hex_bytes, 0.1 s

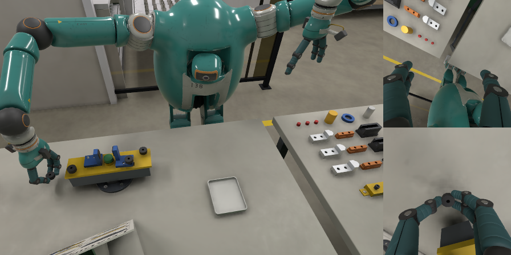R -439 656 439, 1 100 1, 17 -1 99, 15, tips 0 -17 144, 12 16 146, -12 15 146. L 369 396 702, 0 100 -1, -81 -1 -59, 126, tips 0 75 145, 12 -74 147, -12 -74 147. Base. Camera 1548, 1 70 71, 100 -2 0

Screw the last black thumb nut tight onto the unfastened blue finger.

79282D7197EF807745FF6800800800800800800800800800800800800800800800000800800800800800800800800800800800800
